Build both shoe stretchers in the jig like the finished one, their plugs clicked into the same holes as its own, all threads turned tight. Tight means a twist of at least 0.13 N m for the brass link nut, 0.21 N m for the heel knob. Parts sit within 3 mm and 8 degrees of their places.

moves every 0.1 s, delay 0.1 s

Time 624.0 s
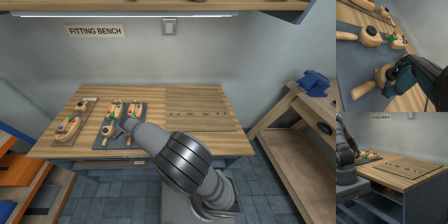C549 R445644338501600499446501584021t513515591i514563591m505536562e505556268 E500549

R500499501500458501500e529498540
R500499501500458501500
R499499500500454500500
R499499500500448501500
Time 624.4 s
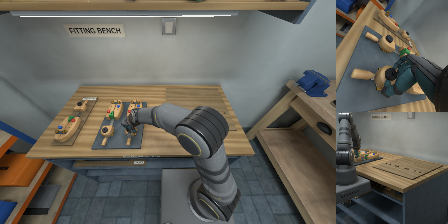C549 R444644338501600500411501545022t513516591i514563591m505536562e517554282 E500549

R499499500499444501500
R500499500499441501500
R500499500499440500500e490533538
R501500500499440500500
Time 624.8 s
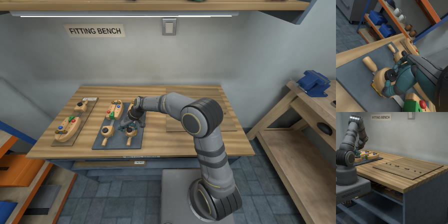C549 R444643338500600500403500477022t513516591i514564592m505536562e521561297 E500549

R501500499500441500500
R502500499500442500500
R502500499500451500500
R502500499499470500500
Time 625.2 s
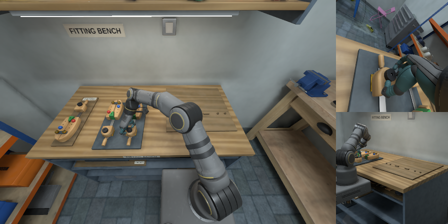C549 R444643338500600501444500417022t513516591i514564592m505536562e513575309 E500549

hold
hold
hold
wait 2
R501499500500501500500t500502500i500498500
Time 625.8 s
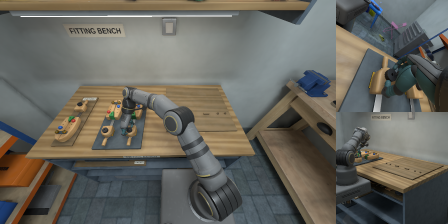C549 R444643337500600500460500408022t513516591i514564592m505536562e509582311 E500549

R500499501t501505500i501495500
R500500501500501500500
R501500500500502500500i500495500
Rt499497500i500495500
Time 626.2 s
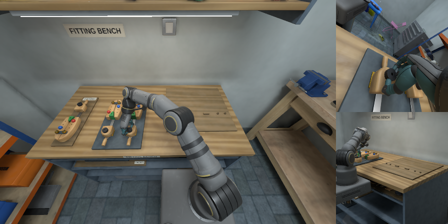C549 R444643338500600500459500409016t514519591i514559592m505536562e508583311 E500549

R501499500500504500500t499497500i500495500
R501499500500513500500t500502499i500497499
R501499501500524500500t501510497i502491495m500500498
R502499501500531500500t502517494i503486492m500500497
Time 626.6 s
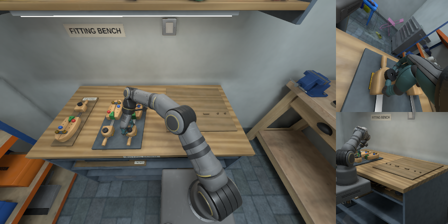C549 R444643337500600500449500414015t513518590i514556592m505536562e510581310 E500549

R501499501500532500500t502517494i503484491
R501499501500533500500t502519493i503482490m500500497
R501499501500533500500
R502499501500533500500m500500497e510475480
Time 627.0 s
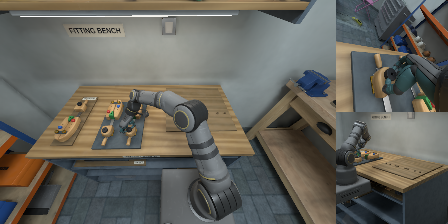C549 R444643338500600500419500441013t514520591i515556592m505537558e516571307 E500549

R502499500500532500500
R502499500500532500500
R501499500500532500500m500500498
R501499500500533500500
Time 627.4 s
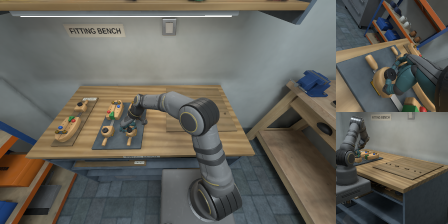C549 R444643338500600500402500478013t514520591i517556592m505537556e520563300 E500549

R501499500500533500500
R501499500500533500500t503518491m500501498
R501500499501532500500
R501500499501532500500
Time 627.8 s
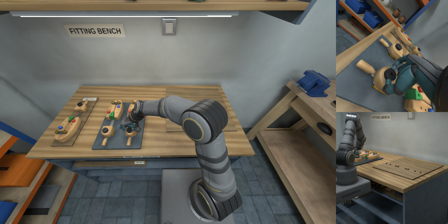C549 R444643338500600500402500520013t514520591i517556592m505537554e520557292 E500549

R501500499500532500500
R501500499500532500500
R500500499500531500500
R500500499500525500500
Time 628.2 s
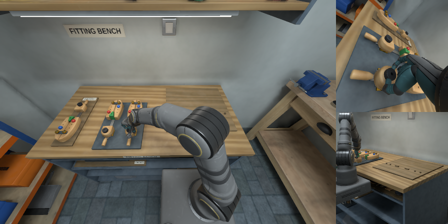C549 R445643338500600500418500557013t514521591i517556592m505538553e517554282 E500549

R500500500500518500500
R500500500500513500500
R500500500500511499500
R500500500500511499500
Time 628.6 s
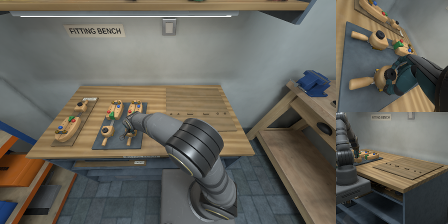C549 R445643338499600500433499575013t512521591i517556593m505538553e511554274 E500549

R501500501500498500500
hold
Rt506518491
hold
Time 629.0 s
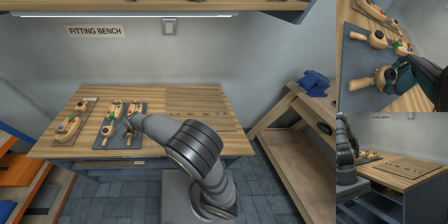C549 R445643338499600500433499575013t513521591i517556593m505538553e511554273 E500549

hold
R500499500500500500500
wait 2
R501500500500507500500
R501500500500514500500
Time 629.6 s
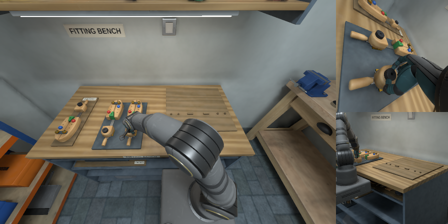C549 R445643338499600500433499574013t513521591i517556593m505538553e511554274 E500549

R501500499500518500500
R501500500500517500500
R501500500500512500500t507518491
hold
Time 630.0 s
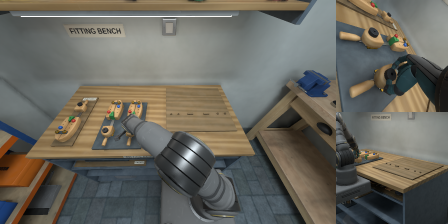C549 R445643338499600500449499586013t512521591i518557593m505538553e506555268 E500549

hold
hold
R501500500500504500500
R501500500500507500500
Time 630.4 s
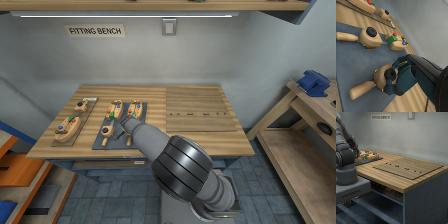C549 R445643338499600500451499587013t512521591i518557593m505538553e505556266 E500549

R500500500500508500500
R500500500500508500500
Rt509518491
hold
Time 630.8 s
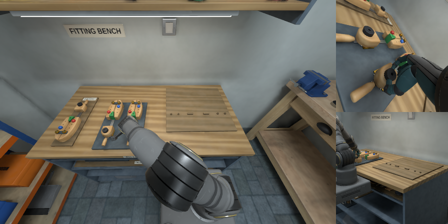C549 R445643338499600500458499591013t512521591i518557593m505538553e503557263 E500549

hold
R500499500500504500500
R500499500500506500500
R500499500500507500500
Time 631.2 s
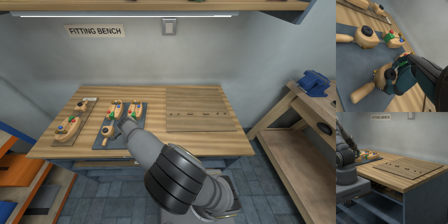C549 R445643338499600500461499592013t512521591i518556593m505538553e502557263 E500549

R500499500500506500500
hold
hold
Rt510519490
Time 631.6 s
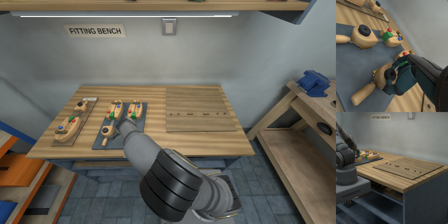C549 R445643338499600500466499594013t512521591i518556593m505538553e500558261 E500549

hold
hold
R500499500500504500500
R500499500500506500500
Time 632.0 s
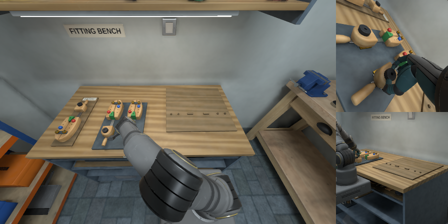C549 R445643338499600501466499594013t513521591i518556593m505538553e500559261 E500549

R500499500500507500500
R500500500500506501500
hold
hold
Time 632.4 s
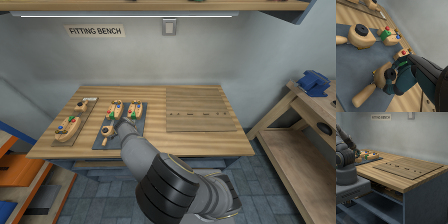C549 R445643338499600501471499596013t513521591i518557593m505538553e499560259 E500549

R500499500500502500500
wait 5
Rt506510496i499488494
R500500500499501500500t499500500i500499500
R500500500499500500500t500499500i500501500
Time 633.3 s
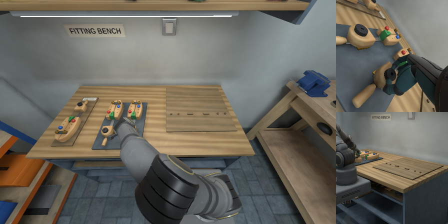C549 R445643338499600501472499596014t513521591i518557593m505538553e499560259 E500549

R501500501500499500500t500498500i500502500
Rt501497500i501502500
R501499501500499500500t500497500i500503500
Rt500495499i498506499m500499503
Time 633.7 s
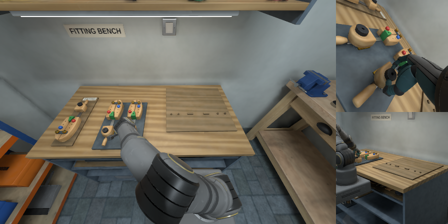C549 R445643338499600501471499596017t512518591i518559593m505538553e499560259 E500549

Rt501497499i498504499m500499506
Ri497502499m500499506
Rt501500500i497500499m500500505
Rm500500504
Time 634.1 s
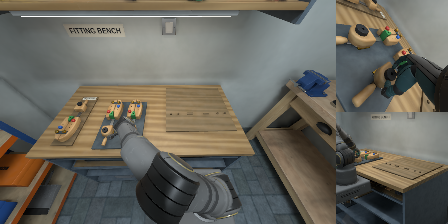C549 R445643338499600500471500596022t513515590i515563592m505536559e499559259 E500549

hold
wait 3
R501497500t499495500i499506500
R501492500t499490505i499511506
R501485500t499490506i499511507
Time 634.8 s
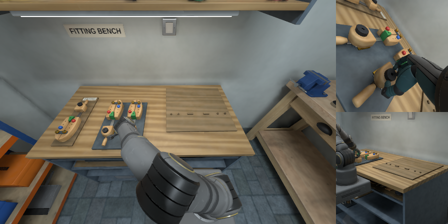C549 R445643338499600500471500596024t513514591i513564591m505536562e499559259 E500549

R502477501t500493505
R505463501t500496503
R512451501
R526441500
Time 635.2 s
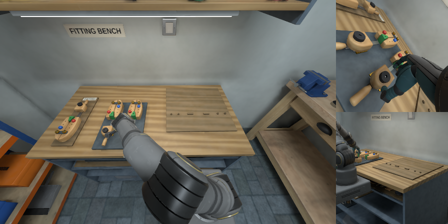C549 R446635338499600500471499596039t512504597i512575598m505536562e503557259 E500549

R539441500
R544456500
R542480500499500498500
R537494501e571496548
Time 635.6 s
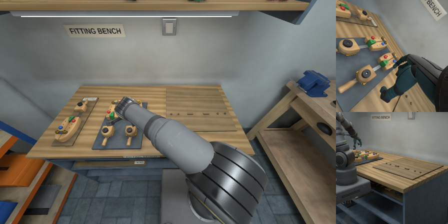C549 R457615338498600501471499596040t513503598i512575598m505536562e522548260 E500549

R531498502e559503541
R526497502501500500500
R517500500
hold
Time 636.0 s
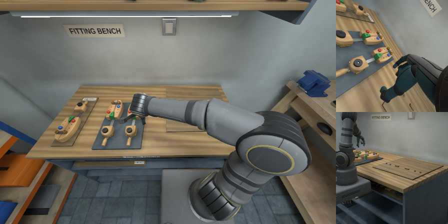C549 R468613338500600500471500596040t512503598i512575598m505536562e544548274 E500549

hold
hold
hold
hold
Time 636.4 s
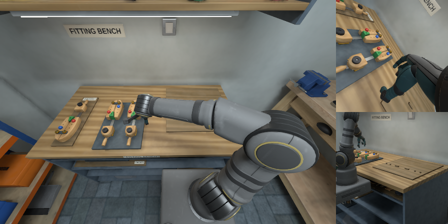C549 R470613338500600500470500595040t512503598i512575598m505536562e547548275 E500549

hold
hold
hold
hold
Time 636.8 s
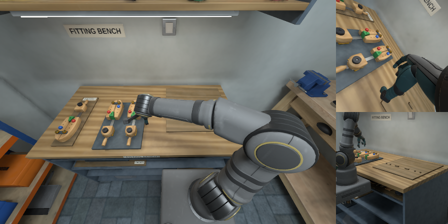C549 R470613338500600500470500595040t512503598i512575598m505536562e547548275 E500549

hold
hold
hold
hold
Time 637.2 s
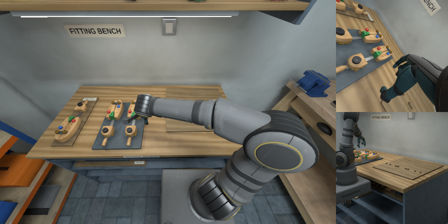C549 R470613338500600500470500595040t512503598i512575598m505536562e547548275 E500549

done
